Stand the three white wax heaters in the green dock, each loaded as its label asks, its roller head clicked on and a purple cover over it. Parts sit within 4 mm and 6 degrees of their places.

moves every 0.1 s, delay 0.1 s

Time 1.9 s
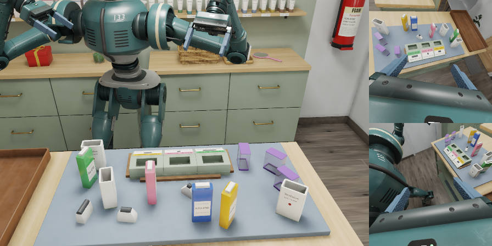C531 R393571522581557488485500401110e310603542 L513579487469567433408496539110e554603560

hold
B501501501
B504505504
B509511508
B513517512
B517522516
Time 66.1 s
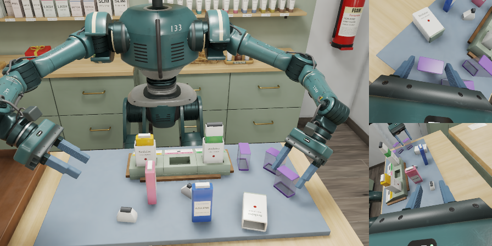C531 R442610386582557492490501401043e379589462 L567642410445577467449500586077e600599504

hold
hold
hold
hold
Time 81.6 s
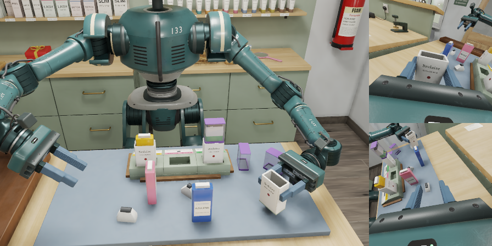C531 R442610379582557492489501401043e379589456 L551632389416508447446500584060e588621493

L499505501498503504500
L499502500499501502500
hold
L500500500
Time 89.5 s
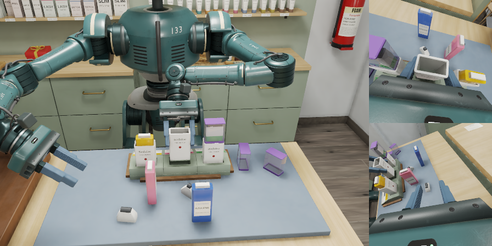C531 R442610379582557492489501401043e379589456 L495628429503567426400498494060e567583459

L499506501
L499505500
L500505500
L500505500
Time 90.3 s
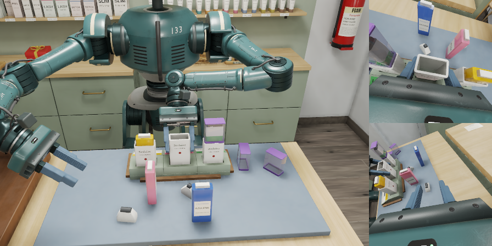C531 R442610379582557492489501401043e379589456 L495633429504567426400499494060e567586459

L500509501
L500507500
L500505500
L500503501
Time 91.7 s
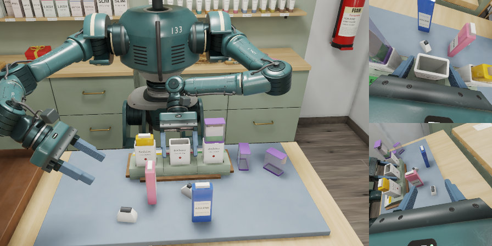C531 R452612387582558495493501400070e377590457 L495638429504567426400499494080e566589460

R531505524500495501500 L500487500
R530505523500495502500 L500474500
R528505523500495501500 L500460500e503477499
R527505521500496501500e502502500 L501451500e504470500
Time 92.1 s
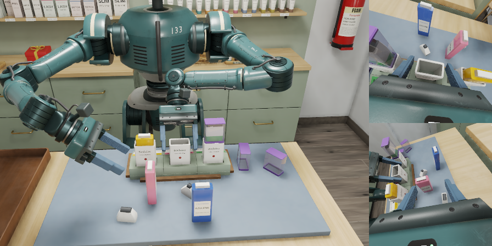C531 R465614397580560501501501400070e378591457 L495630429504567426400499494080e567586459

R523507518500497501500e504501498 L506447500500503500500e512469507
R517507514 L513449500499506500500e525473514
R510508508500498500500 L523457500498512500500e543480528
R503510502 L532467501497516500500
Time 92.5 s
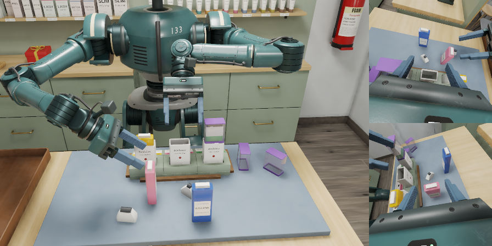C531 R474617405580560504505501400070e379592456 L499607429498566425400499502080e572574462

R500506500 L538478501497518501500
R500502500 L539489501497519501500
L539496502496519501500
L538500503496519501500
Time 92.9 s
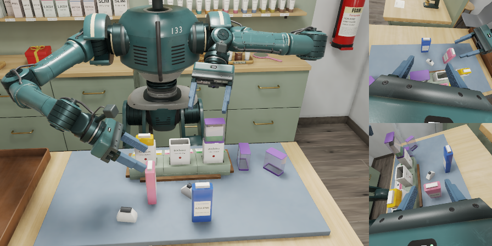C531 R474620405580560505506501400070e380594456 L515599430477562425404499529080e598574486

L539501503497519501500
L538500503497518501500
L538499503497518502500
L537500503497517502500
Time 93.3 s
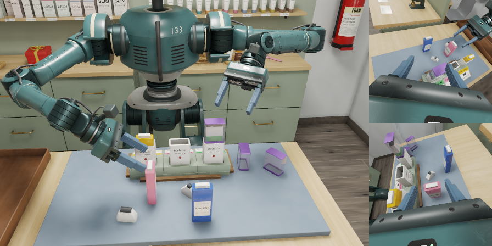C531 R474620405580560505506501400070e380594456 L532599431455557432416499554080e610578518

L537501503497516502500
L537503504497515502500
L530505504497512501500
L519507503499507500500
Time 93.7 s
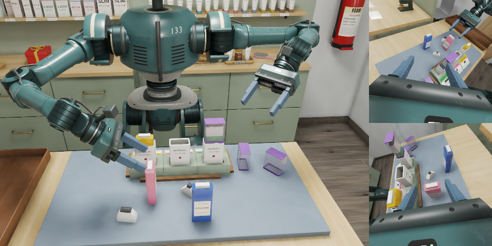C531 R474620405580560505506501400070e380594456 L549600433439553441430500571080e611579534

L509505501500503500500
L503502500
hold
hold
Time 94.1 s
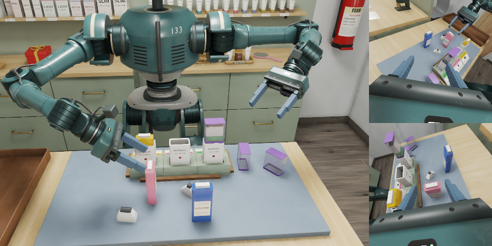C531 R474620405580560505506501400070e380594456 L552601433436552443433500574080e611579536

R505505500
R510510500
R511515500
R509516500
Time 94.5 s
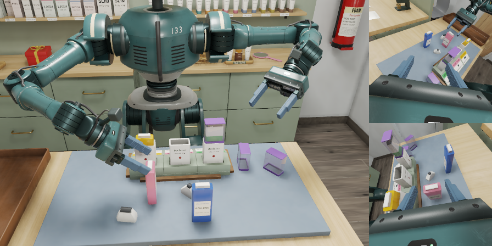C531 R477622405580560505506501400070e381595456 L552601433437552443433500574080e611579536

R505514500
R501511500
R500507500
hold
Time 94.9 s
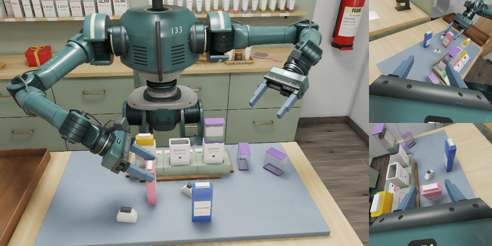C531 R479628405580560505506501400070e383597455 L552601433437552443433500574080e611579536

R500500500500500501500
hold
hold
R500500501500500500477
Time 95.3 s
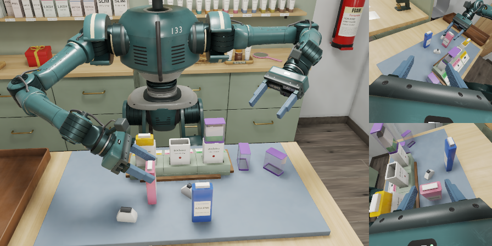C531 R479628405579561505506501400070e383597455 L552601433437552443433500574080e611579536

hold
hold
hold
R500498500
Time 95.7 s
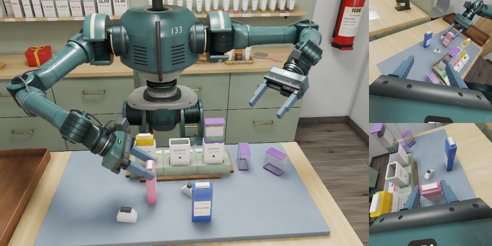C531 R479628405579561505506501400050e383597455 L552601433437552443433500574080e611579536

R501491500500503500500
R502482501500507500497
R503477502500512500500
R504474503499516500500
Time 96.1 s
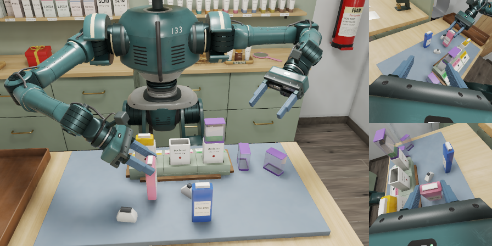C531 R479624405579561499498501400050e381595456 L552601433437552443433500574080e611579536

R504475503499517500500
R504476504500517499500
R504477504501518499500
R504478504500518500500e496475501
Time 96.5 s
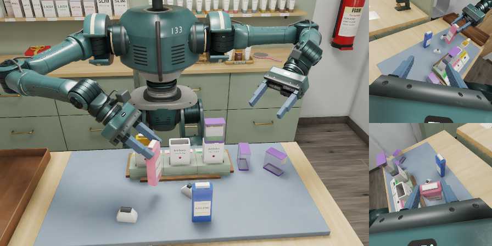C531 R481613407576561478472501404050e376587457 L552601433437552443433500574080e611579536

R505479505500518500500e499473500
R505480505501518500500
R505482506501518500500
R505482507500518499500
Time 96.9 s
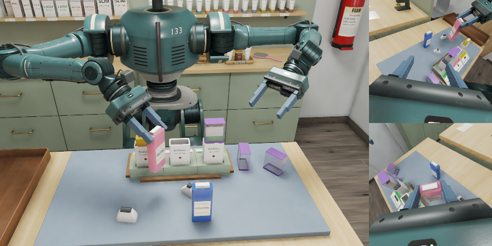C531 R483604409567562459447501415050e376576457 L552601433437552443433500574080e611579536

R505484508500518499500
R506485509500518500500
R507486511500518500500
R507489513501518499500
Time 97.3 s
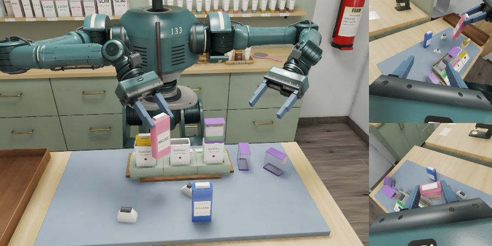C531 R486598413553562442426500433050e381571454 L552601433437552443433500574080e611579536

R508491514501518499500e528483490
R509494515500518500500
R510497516500518500500
R510499518501518499500
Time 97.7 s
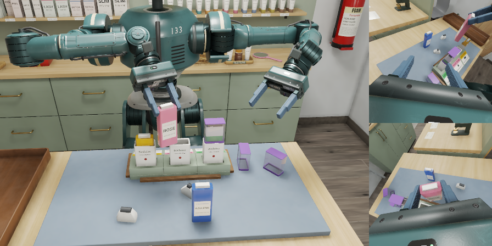C531 R489594420535562430410500455050e394564450 L552601433437552443433500574080e611579536

R510500519500518499500
R510501520500517500500
R510502519500516500500
R508505516500514500500e536487502
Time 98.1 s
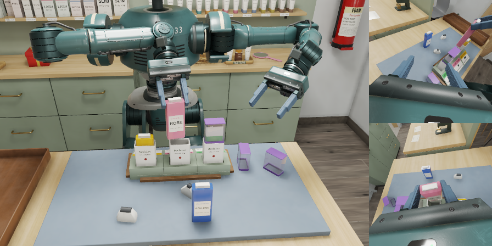C531 R493595428516562423402501481050e411560447 L552601433437552443433500574080e611579536

R504509509500509500500e522488503
R501510503500505500500e510494502
R499508500e504498501
hold
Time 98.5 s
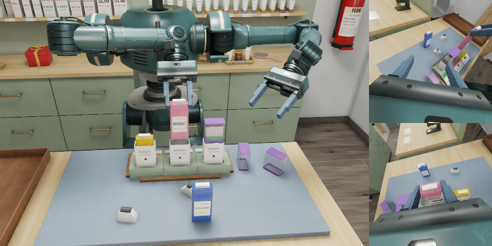C531 R495599431506562422400501493050e422556448 L552601433437552443433500574080e611579536

hold
hold
R500502500
R500505500
R500506499500501500500
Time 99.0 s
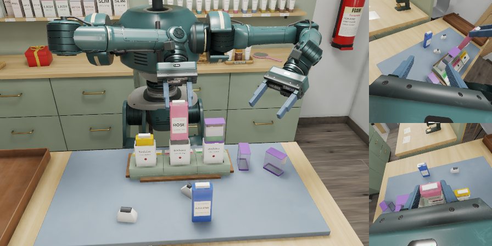C531 R495599431506562422400501493050e422556448 L552601433437552443433500574080e611579536

R501505500
R501505500
R500506500
R500508500
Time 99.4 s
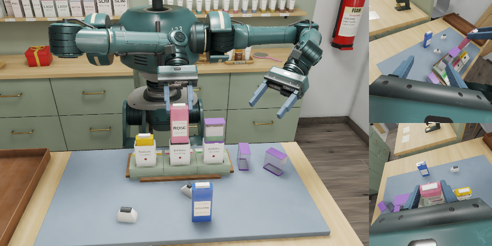C531 R495602431505562422400501494050e423558447 L552601433437552443433500574080e611579536

R500510501
R500514501
R500519500
R500523500
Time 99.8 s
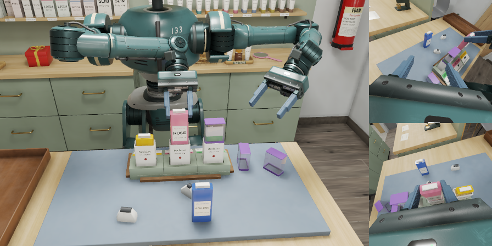C531 R495606431505562422400501494050e424560447 L552601433437552443433500574080e611579536

R500525500
R500525501
R500522500
R500518500
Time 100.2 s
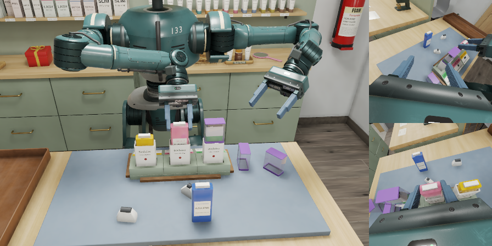C531 R495617431505562422400501494050e425566445 L552601433437552443433500574080e611579536

R500513500
R500509500
R500507500
hold
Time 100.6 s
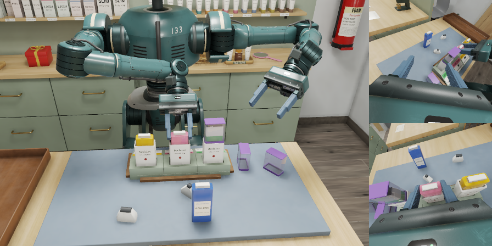C531 R495624431505562422400501494050e426570445 L552601433437552443433500574080e611579536

R500501501
hold
hold
R500501500500500500520
hold
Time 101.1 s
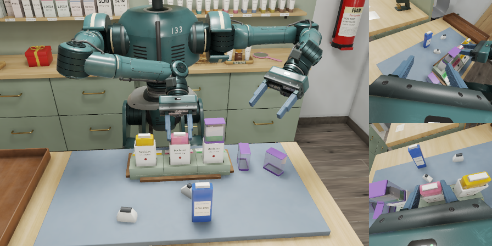C531 R495624431505562421400501494050e427570445 L552601433437552443433500574080e611579536

hold
hold
R500498500
R500489500
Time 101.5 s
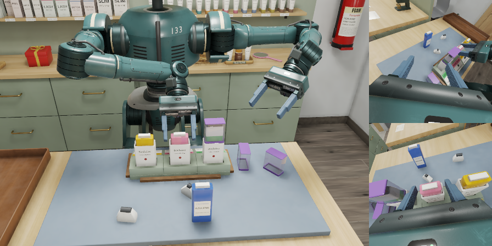C531 R495625431505561421400501494070e427570445 L552601433437552443433500574080e611579536

R500479499501499500500e495484502
R502473495505495500500e484481502
R504473490509490501500
R505482482511488502500
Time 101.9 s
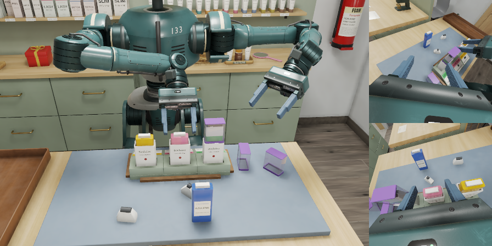C531 R495617430507564424400501491070e423565446 L552601433437552443433500574080e611579536

R506491477512488502500 L500500500
R507499477512488503500
R506506479511487504500
R505512481511487504500
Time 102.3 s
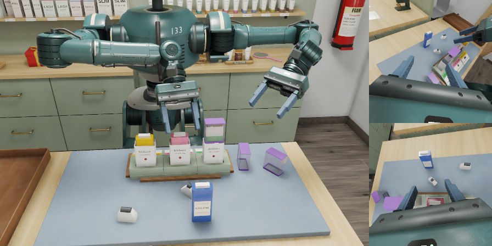C531 R498612421518577439404501473070e415564446 L552601433437552443433500574080e611579536

R504517484511488504500
R503521488510488504500
R503523491510487505500
R502525494510487506500
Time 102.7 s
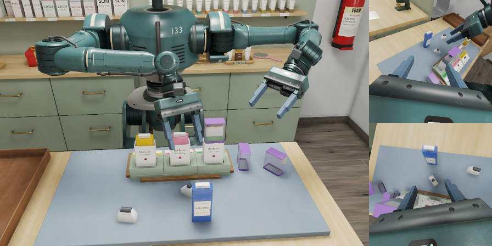C531 R500619414523587457411501455070e413569445 L552601433437552443433500574080e611579536

R501526496510487507500
R500527496510488507500
R500528495509488507500
R500527496508489507500
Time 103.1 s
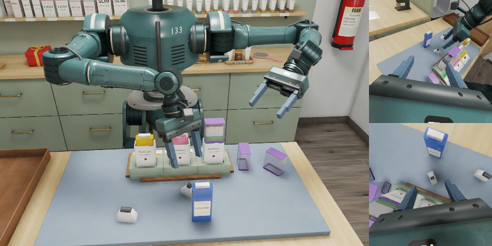C531 R501630412521595475421501439070e417575444 L552601433437552443433500574080e611579536

R500524496507491506500
R500519497504493505500
R500514498502496503500
R500508499
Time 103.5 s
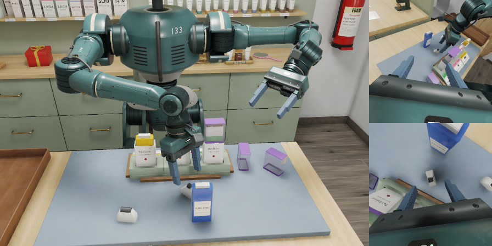C531 R501640410514598488430501428070e424581444 L552601433437552443433500574080e611579536

hold
R500500500500500500500
hold
R500501500500500500474
R502507498
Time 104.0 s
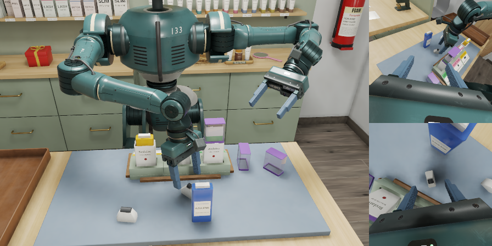C531 R501643410514598489431501427070e425582444 L552601433437552443433500574080e611579536

R504513496
R504518496500499500500
R503520497
R501518498
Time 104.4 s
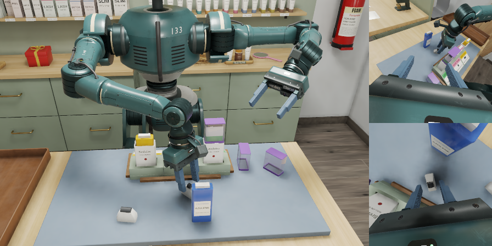C531 R503648409514598489432502427044e427585445 L552601433437552443433500574080e611579536

R501513499
R500506500
hold
hold
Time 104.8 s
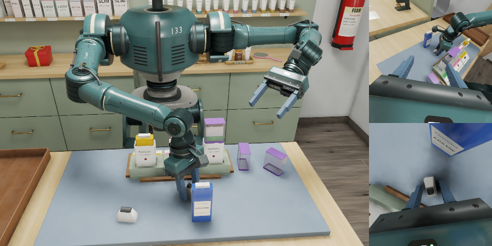C531 R503653408514598489432502427044e428588445 L552601433437552443433500574080e611579536

R500500500500500500460
R500500500500500500460
R500500500500500500460
hold
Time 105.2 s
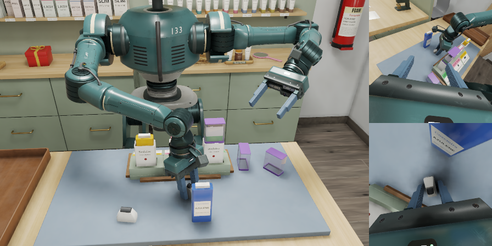C531 R503653408514598489432502427032e428588445 L552601433437552443433500574080e611579536

hold
hold
R500493501501499501500
R499481502502496503500
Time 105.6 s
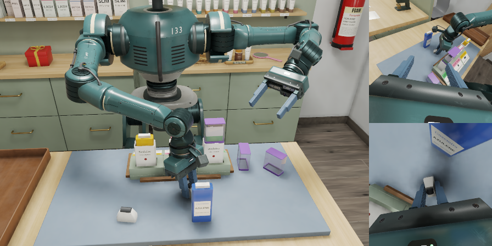C531 R503653408514598489432502427023e428588445 L552601433437552443433500574080e611579536

R498469505503492505500
R497459507505489507500
R496454508506486508500
R496453508506484508500
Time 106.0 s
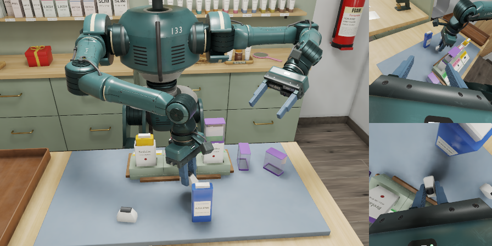C531 R502641410508600495440501420023e430581445 L552601433437552443433500574080e611579536

R496454509504483506500
R497454509502482504500
R497454510501482501500
R497455513500482498500
